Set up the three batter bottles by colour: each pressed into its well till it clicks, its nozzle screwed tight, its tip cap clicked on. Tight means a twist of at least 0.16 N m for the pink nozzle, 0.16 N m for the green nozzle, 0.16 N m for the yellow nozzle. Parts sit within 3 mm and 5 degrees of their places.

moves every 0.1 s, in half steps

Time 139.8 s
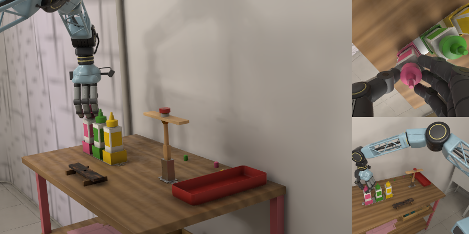C512 R409592720500600500492500400035t500471676i530521678m500529679r470519677e407482611

R502500499502514499500
R502500499502530499500
R501500497500556500500
R500500500500578500500
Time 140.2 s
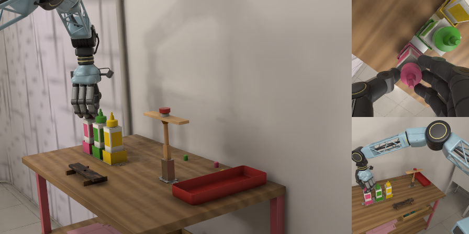C512 R409592719500600500463500407035t500471676i530521678m500529679r470519677e405481611

R500500500500590500500
R500500500502592499500
R502500499502592499500
R501500497500590500500
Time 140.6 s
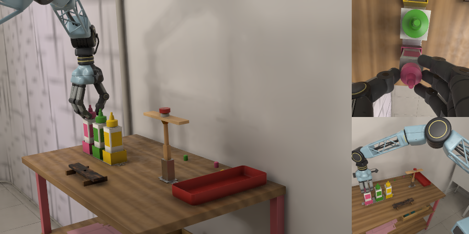C512 R409592719500600500414500450035t500471676i530521678m500529679r470519677e400477613

R502500499500590500500
R502500499500592500500
R499500498500594500500
R501500497500596500500
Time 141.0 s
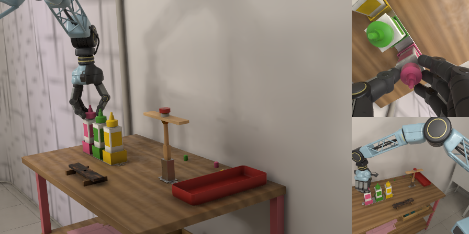C512 R409592719500600500401500515035t500471676i530521678m500529679r470519677e395474615

R501498497502596499500
R502498499501596497500
R499500498500594500500
R499500498500594500500
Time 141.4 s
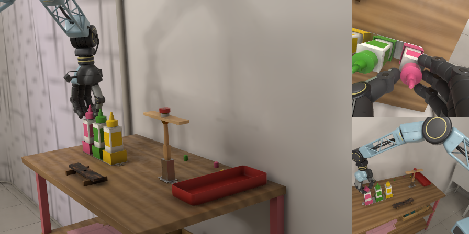C512 R409592719500600500433500574035t500471676i530521678m500529679r470519677e389472617

R501500497500596500500
R499498498500596500500
R500500500500594500500
R500500500500594500500
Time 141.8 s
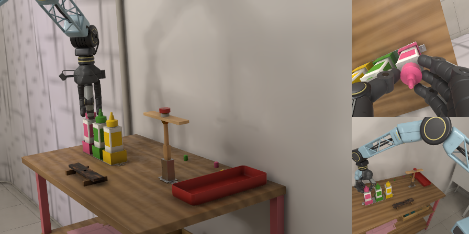C512 R409592719499600500496500600035t500471676i530521678m500529679r470519677e383470619

R499500498502596499500
R497498499502596499500
R499498498500596500500
R500500500500594500500
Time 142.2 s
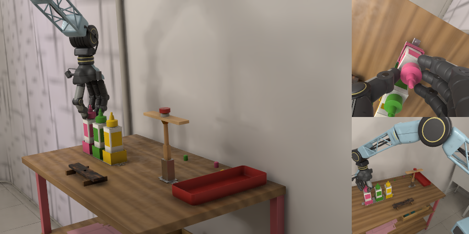C512 R409592719499600500562500579035t500471676i530521678m500529679r470519677e377469621

R500500500500594500500
R497500499500594500500
R497500499500596500500
R500500500500596500500
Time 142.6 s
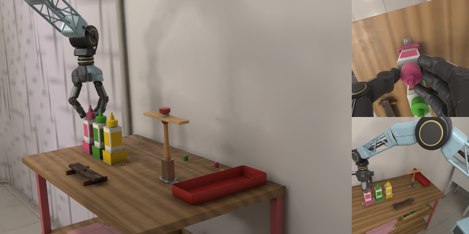C512 R409593719499600500598501521035t500471676i530521678m500529679r470519677e370470624

R500498500500596500500
R500498500499594498500
R500498500499594498500
R500500500502594499500
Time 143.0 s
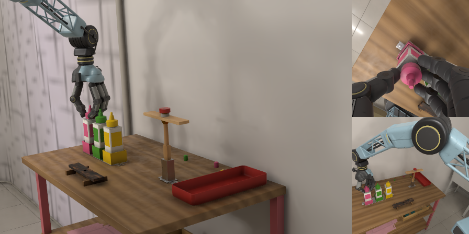C512 R409593719500600500589500454035t500471676i530521678m500529679r470519677e364471626

R503500501502596499500
R500498500502596499500
R500498500500582500500
R500498500500558500500
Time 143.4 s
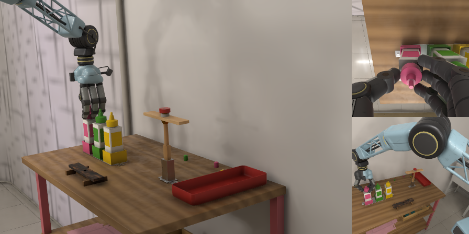C512 R409592719500600500545501411035t500471676i530521678m500529679r470519677e358472628

R502500499500532500500
R500500500500514500500
hold
hold
R501500497t500503499m500495499
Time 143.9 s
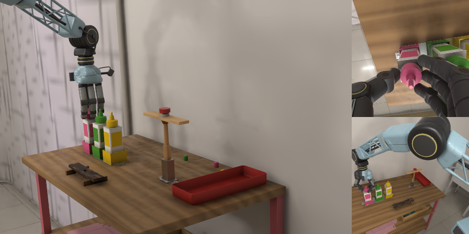C512 R409593719500600500536500407035t500470676i530521678m500529679r470519677e357473629

R500500496500498500500t500501500m500498500
R503496496500486500500t500499500m500501500
R502492499500470500500i500501500r500501500
R502492499500444500500t500499500i500502500m500501500r500502500
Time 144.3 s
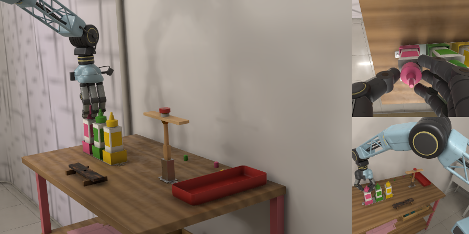C512 R409592719500600500550500414038t500469677i530521678m500531679r470519677e358472628

R499496498500420500500t500499500m500501500
R500498500500410500500t500497500i500504500m500503500r500504500
R500498500500408500500t500494499i500509500m500506499r500509500
R500498500500406500500i500510500m500504499r500512500
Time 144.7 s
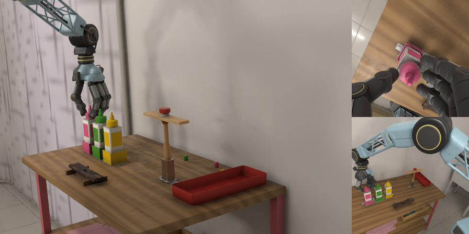C512 R409591719500600500592500462045t500466676i530528678m500534679r470525677e363470626

R500500500498406501500m500501499
R502500499498406501500t500499500
R500500500500406500500m500498500
R500498500500404500500t500501500
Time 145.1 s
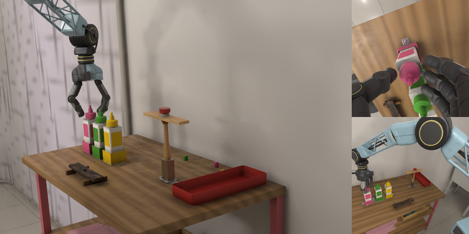C512 R409591719500600500595500530047t500464676i530533678m500534678r470533678e370469624

R500500500500404500500
R500500500498402501500
R501500497498402501500
R499498498500404500500
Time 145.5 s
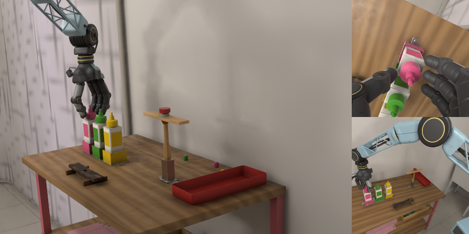C512 R409591719500600500553500585046t500464676i530533678m500533678r470533678e376469621

R500502500500408500500t500501500i500499500m500499500
R500508500500438500500t500503499m500498499
R500516500t500501500m500499500
R501518497
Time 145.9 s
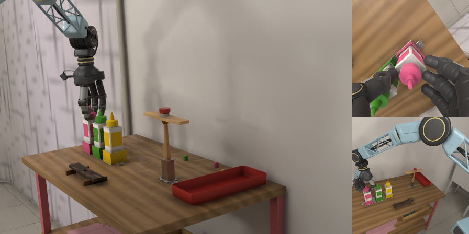C512 R409594719500600500519500598043t500465676i530532678m500532678r470533678e380470620

R499516498
R501514497498500501500
R501520497
R500524496
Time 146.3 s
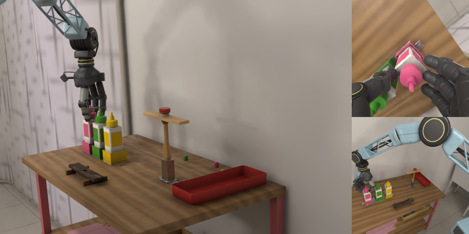C512 R409594720500600501519499598044t500465676i530532678m500532677r470533678e381471621

R499526494m500500501
hold
Rm500501502
Rt500501500
Rm500503502
Rt500505499i500498499m500500501r500499500
R500520496t500509498i500496499m500498501r500496500
R500516496t500511497i500494499m500496501r500495499
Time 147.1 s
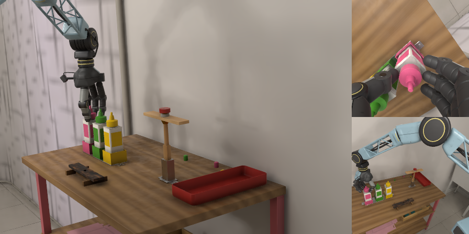C512 R409595719500600501519499598041t500468675i530530677m500532676r470531678e381471620

R499512498t500510498
R499508498t500506499i500498500m500497501r500499500
R499504498t500503499i500501500m500498501r500501500
R499500498t500502499
R501494497t500501500i500503501m500499501r500502501
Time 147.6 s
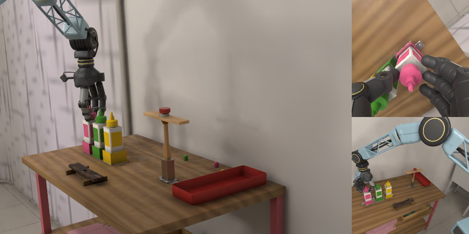C512 R409594719500600501519499598040t500469675i530528677m500533677r470529677e381471620

R501490497t500498501i500504501m500500501r500503501
R501490497t500496501i500505501m500501501r500504501
R499494498t500496501
Rm500501500
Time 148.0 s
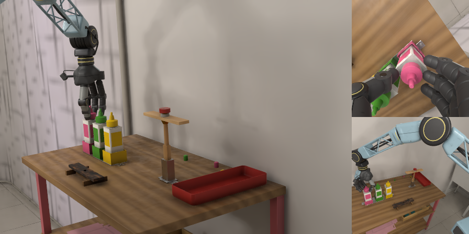C512 R409593719500600500519500598043t500466676i530532678m500533678r470533678e381470620

Rt500498500
Rt500502500i500499500m500498500r500499500
Rt500505500i500495500m500495500r500495500
Rt500509500i500491500m500491500r500492500
Rt500511500i500489500m500489500r500489500
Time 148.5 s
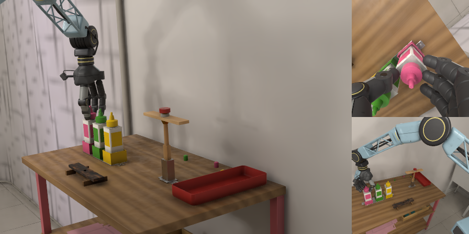C512 R409593719500600499519501598038t500469676i530529678m500531678r470529678e381470620

Rt500511500i500489500m500501500r500489500
Rt500502499i500502500m500498499r500501500
hold
hold
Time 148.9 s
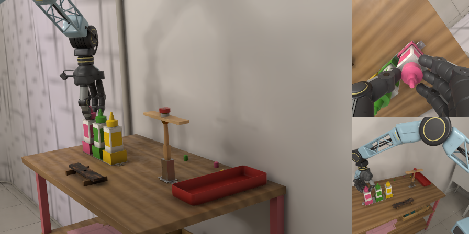C512 R409593719500600499519501598036t500472676i530524678m500531679r470525678e381470620

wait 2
Rt500503499i500498499m500495499r500499499
Rt500504499
Rt500508498i500496499m500493499r500497499
R501500497t500512496i500495499m500491498r500496499
Rt500513496r500495499
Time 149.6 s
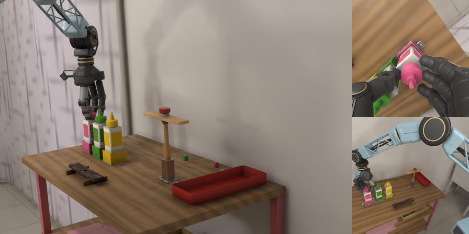C512 R409593719500600499519501598035t500472676i530524677m500531679r470525677e381470620

Ri500496499m500490497
R499498498502508499500m500489498
R500498500502514499500
R500498500500518500500
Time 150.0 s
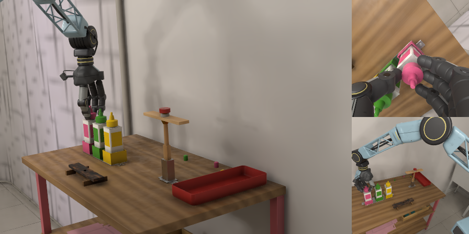C512 R409593718500600500524500597034t500474675i530520676m500532679r470521676e380469620

R500500500501518502500i500499500m500487497r500499500
R498500501500520500500
R499500498500520500500
R498500501500518500500
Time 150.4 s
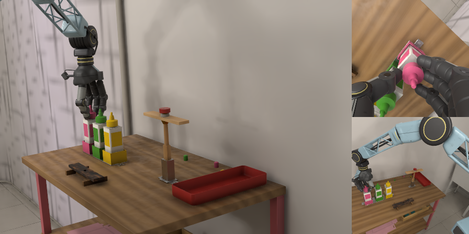C512 R409593718500600500537500593034t500475675i530519676m500532679r470520676e379469620

R500500500500518500500
R500500500500514500500
R500500500500510500500
R499500498500508500500
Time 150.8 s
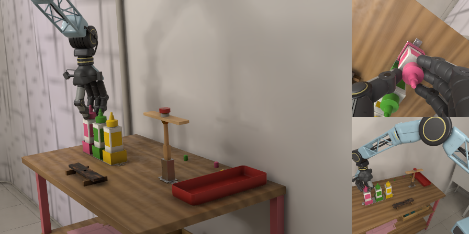C512 R409593719500600501546499589034t500475675i530519676m500532679r470520676e378469621

R499500498500508500500
R500500500500508500500
R500500500500506500500
R500500500500506500500
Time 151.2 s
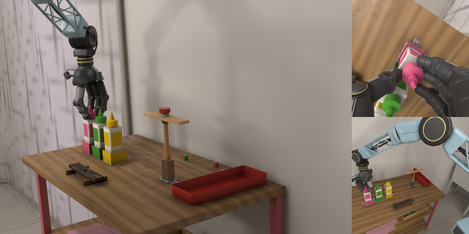C512 R409593718500600501550499587033t500475675i530519676m500532679r470520676e377469621

R500500500500508500500
R500500500500508500500
R500500500498508501500
R500500500500498500500m500486496r500499500
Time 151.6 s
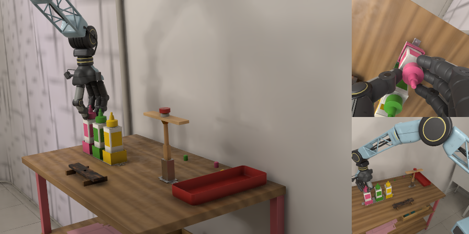C512 R409593719500600501554500584033t500475675i530519676m500532679r470520676e377469621

hold
hold
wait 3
Rt500505499m500493498
R501500502t500500499m500499500
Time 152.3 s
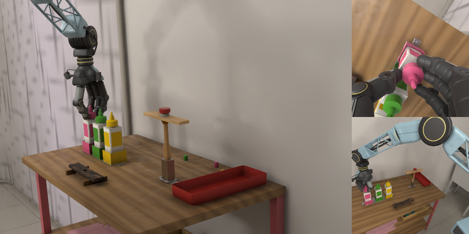C512 R409593719500600501552499586034t500475675i530519676m500532679r470519676e377469621

R504500503t500499500i500501500m500501500r500501500
R504500503t500499500
Rt500499500i500502500m500501500r500502500
R500498500500498500500t500499500i500502500m500501500r500502500
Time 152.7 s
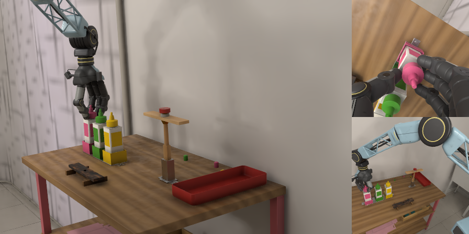C512 R409593719500600501552499586037t500473675i530520676m500534679r470520676e377469621

R500494500498486501500t500494500i500506500m500505499r500506500
R500490500498472501500t500491500i500510501r500510501
R502492499497456499500t500493500i500510501m500503499r500510501
R500496500500450500500t500498500i500505501m500498499r500505501
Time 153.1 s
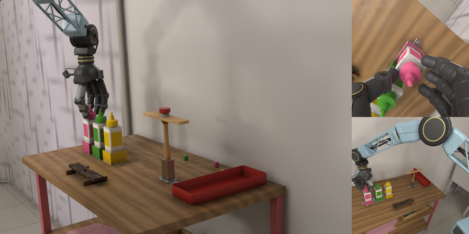C512 R409591719500600500535500594048t500466675i530529677m500538678r470529677e379470621

R500508500500464500500t500499501i500503501m500498500r500503501
R500516500i500502501m500497500r500502501
R499518498m500497500
R499516498m500497500
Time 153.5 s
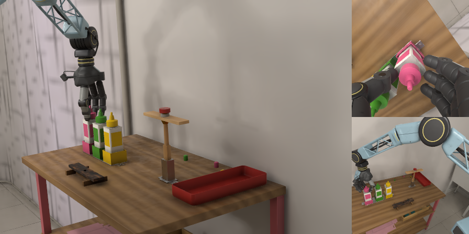C512 R409594719500600500519500598046t500465676i530532678m500535678r470532678e381471621

R501514497
R501518497m500497500
R499522498
R498524496m500496501
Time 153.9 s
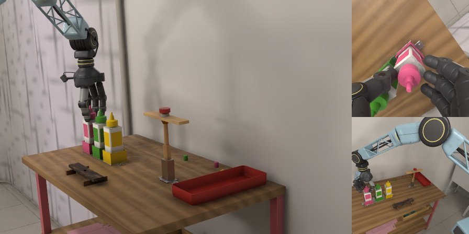C512 R409595719500600501520499598046t500465676i530532678m500535678r470532678e381471621

R500524496
Rm500495501
hold
Rm500494501
R500522496
R500520496
R500516496m500493500
R500512496t500501500
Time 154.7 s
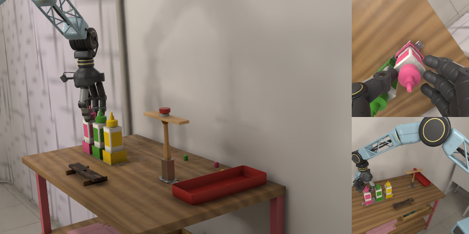C512 R409595720501600501519499598046t500465676i530532678m500534678r470532678e381471621

R500508496
R500504496m500493500
R501498497t500499500i500502500m500494500r500502500
R501486497t500496500i500505500m500497499r500504500
R501476497i500504500r500504500
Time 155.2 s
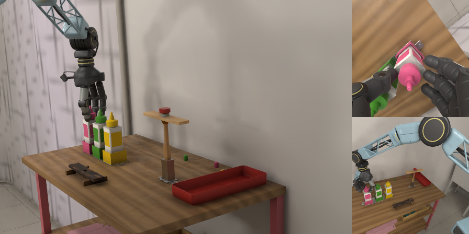C512 R409594719500600500519500598046t500464676i530534678m500534679r470534678e381471620

R499478498m500498498
R499490498m500503500
Rm500505500
hold
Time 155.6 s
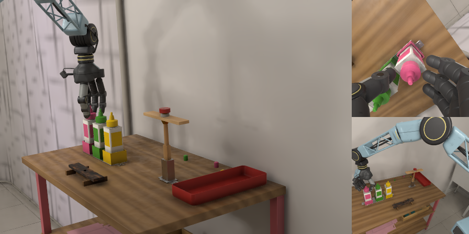C512 R409591719500600500520500598049t500461676i530536678m500534678r470536678e380469620

R500494500t500502500i500498500m500498500r500498500
R502472499500498500500t500505500i500495500m500495500r500495500
R509444495500496500500i500495500r500495500
R534426482500488500500t500505500i500495500m500495500r500495500
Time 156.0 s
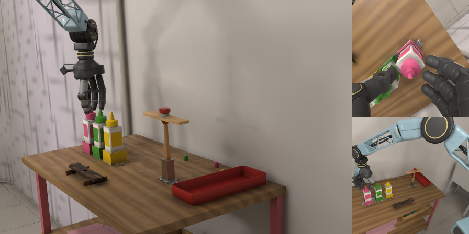C512 R410585719500600500518500598043t500465676i530532678m500531678r470533678e380467618

R561426470500480500500t500505500i500495500m500496500r500495500
R583442461499472498500t500505499i500498500m500498500r500498500
R592462456499468498500t500516495i500492498m500492498r500492498
R592498456499466498500t500502500i500499500m500499500r500499500
